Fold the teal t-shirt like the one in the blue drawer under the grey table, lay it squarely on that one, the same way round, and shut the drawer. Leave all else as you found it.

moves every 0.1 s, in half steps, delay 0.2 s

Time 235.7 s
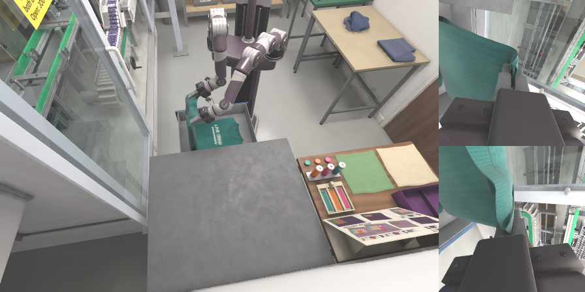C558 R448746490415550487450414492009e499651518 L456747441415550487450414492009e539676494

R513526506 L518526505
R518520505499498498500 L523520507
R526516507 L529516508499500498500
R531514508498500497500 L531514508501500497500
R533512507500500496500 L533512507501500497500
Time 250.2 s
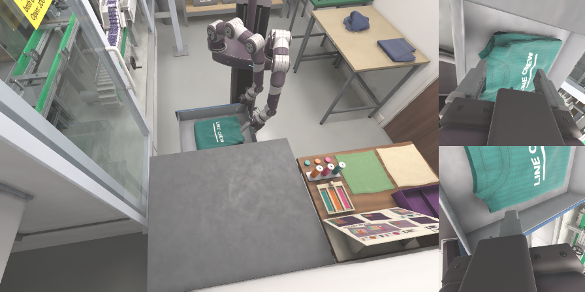C558 R527791504447583486419445480000e546675527 L542790457444582487420443483085e577674483

R479452501502492496500 L517442515500496500500
R465460501504494495500 L517446523501496497500
R451466501503496493500 L521452529502496496500
R446468501502496492500 L520454532502496496500
R446468501503494493500 L521454534502496496500
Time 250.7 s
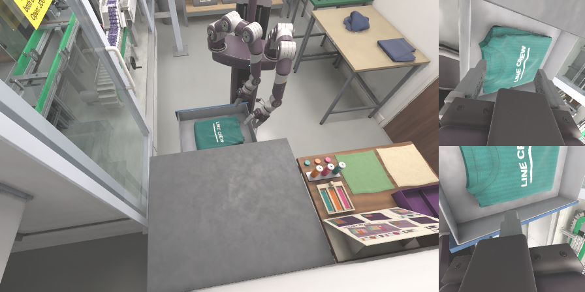C558 R521779504452586485418449473000e538661527 L547775460445582485420443480085e581659488

R446468501503494493500 L521454534502496496500
R446468501503494493500 L521456534502496496500
R446468501503494493500 L520456532501496494500
R446468501502494492500 L520456532501496494500
R445466499502494492500 L521454534502496496500
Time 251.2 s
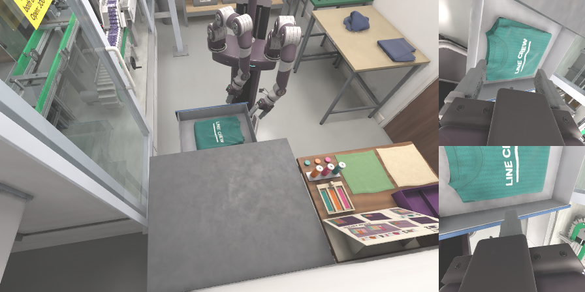C558 R507770504459590485416457467000e523650526 L553763468449585484419447476085e584646497

R448470500503496493500 L519458533502496496500
R468482501 L511474521
R489492502500498500500 L503490508
L501498502
hold
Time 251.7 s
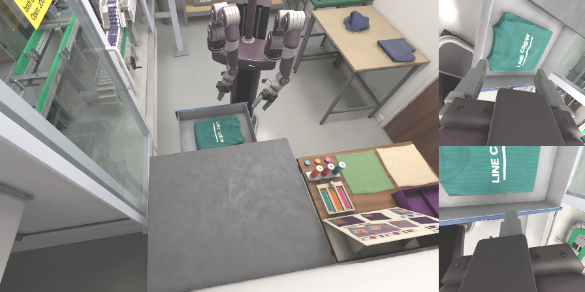C558 R495764504466593485415463463000e512643527 L558754475452586483418449473085e586637503

R499500503
hold
hold
L498498504
hold
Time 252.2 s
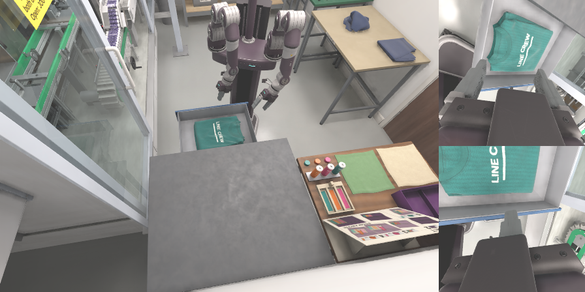C558 R495764504466593484415462463000e512643527 L558754475452586484418450473085e586637503

L499498503
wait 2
R486512516500490500500
R473526529502480499500
R469532534502474499500
R469532534502474499500
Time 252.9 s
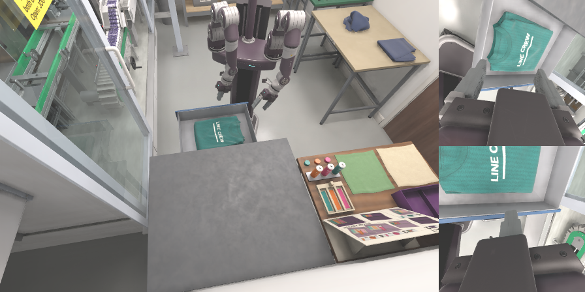C558 R492768507467593482419463454000e510645528 L558754475452586484418450473085e586637503

R470532535501474497500
R472532534501474497500
R472532534502474499500
R472532534502474499500
R470532535502474499500
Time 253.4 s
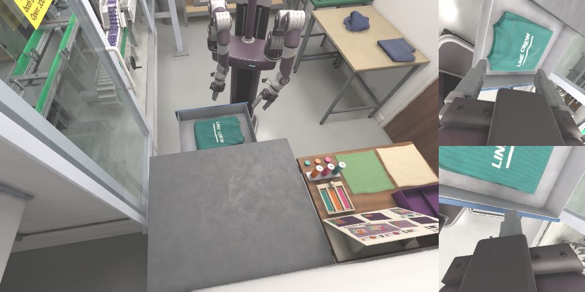C558 R485776515473594477431465437000e501653533 L558754475452586484418450473085e586637503

R472532534500476500500
R475534532500476500500
R477538531500476500500
R480540529500476500500e456546490
R484544527500478500500e452550481
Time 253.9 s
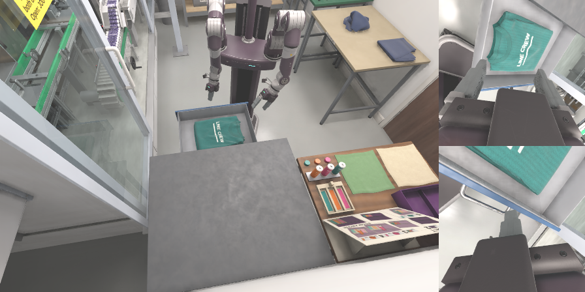C558 R478786523480594472447466422000e489663536 L558754475452586484418450473085e586637503

R483546525500478500500e449554487
R484544524500480500500
R490546518498484501500
R495550508497490502500
R500554504498494501500
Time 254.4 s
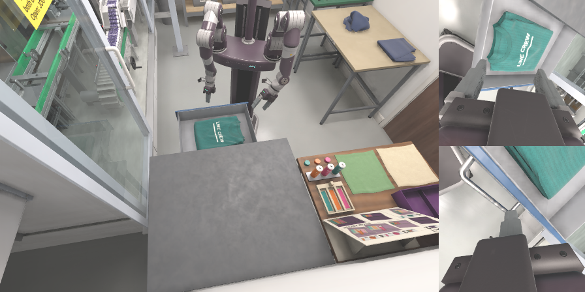C558 R474799529486594469463466414000e477678533 L558754475452586484418450473085e586638505

R503548501498496501500
R501530502e494538487
hold
hold
hold
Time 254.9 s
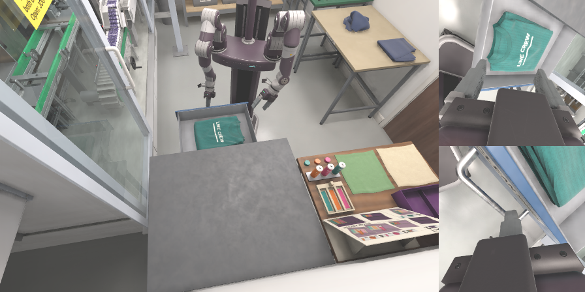C558 R474809529487594467466465413000e475689531 L558754475452586484418450473085e586638505

R502500496
R502500489497500499500
R503498486
R502498485
R504498483
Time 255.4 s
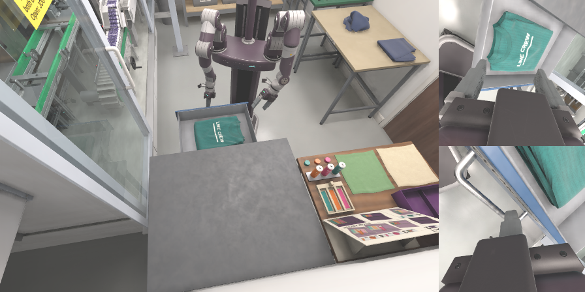C558 R474809527487593466466464413000e476689531 L558754475452586484418450473085e586638505

R504498481498498501500
R505498478496498500500
R505498471494496502500
R505498464492496503500
R507498458492496503500
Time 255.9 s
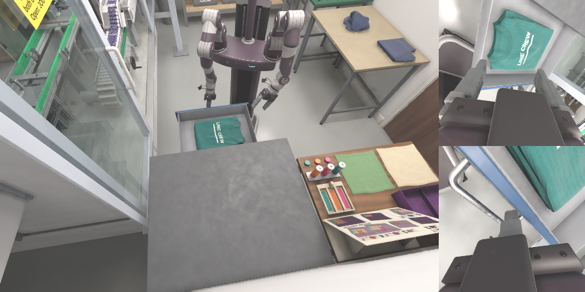C558 R475809522487592464467462414000e479689529 L557754475452586484418450473085e586638505

R509498454490494504500
R508498452489494502500
R508496450489494502500
R509496447489494502500
R511496446489494502500
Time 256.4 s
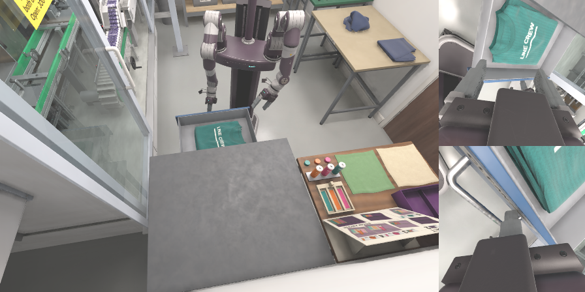C558 R477810510486589457472455415000e484690526 L558754475452586484418450473085e586638505

R511496446488494503500
R511496446488494503500
R510496444488494503500
R510496444488494503500
R511494446489494502500
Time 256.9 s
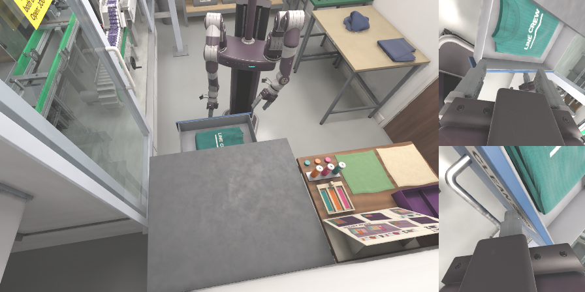C558 R479810496485584449478447419000e488692524 L558754475452586484418450473085e586638505

R511494446488494500500
R510496444487494501500
R509496447488494503500
R509496447489494502500
R510496449489494502500
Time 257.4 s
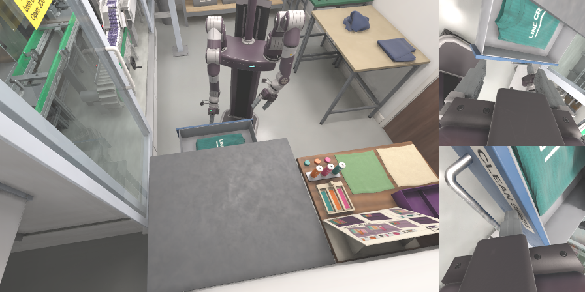C558 R481810481486579440483438423000e490695521 L558754475452586484418450473085e586638505

R510496449488494500500
R511496446488494500500
R511496446489494502500
R510496449489494502500
R510496449488494500500
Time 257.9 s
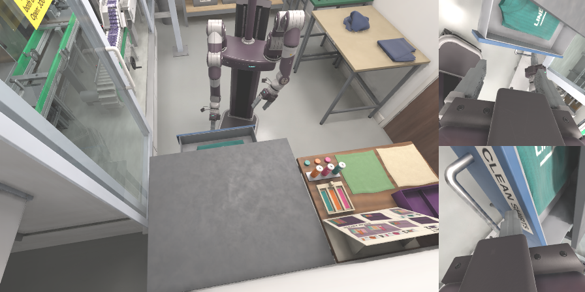C558 R483809467489573432488432428000e491699519 L558754475452586484418450473085e586638505

R508496450488494500500
R509498451489496502500
R509498451489496502500
R509498454489494502500
R507496455491494501500
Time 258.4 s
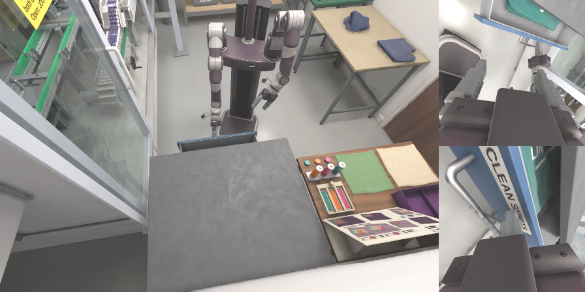C558 R485809453491566425492425435000e492705517 L558754475452586484418450473085e586638505

R507496458490496499500
R508496460490496499500
R507498462491496501500
R506498465493496500500
R507498470493498500500
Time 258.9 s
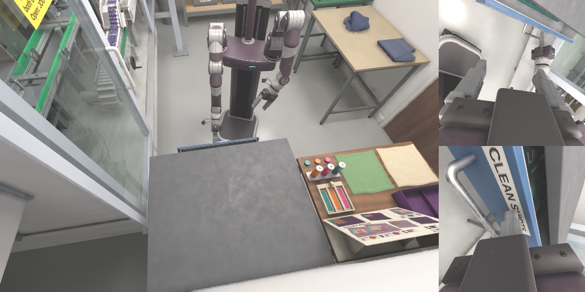C558 R487809441494559420496420441000e493712516 L558754475452586484418450473085e586638505

R504496473496498500500
R505496478
R503498482
R503498486
hold
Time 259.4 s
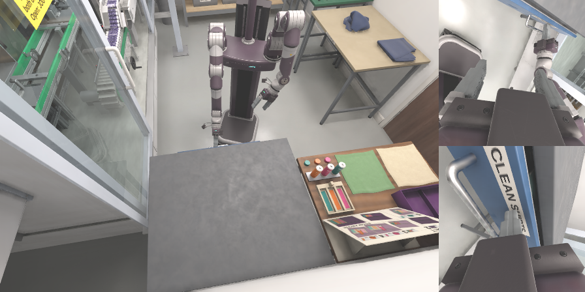C558 R488809433495557418497418443000e493715515 L558754475452586484418450473085e586638505

hold
hold
R502498499
R502498496
R503498493
R502498492
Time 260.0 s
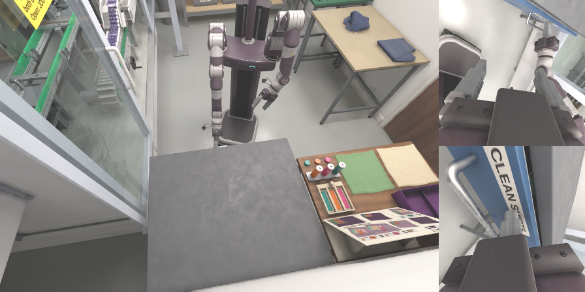C558 R488809432495557418496418443000e493716514 L558754475452586484418450473085e586638505

R501498494
R501498494
R501498494
R502498492
R501498494
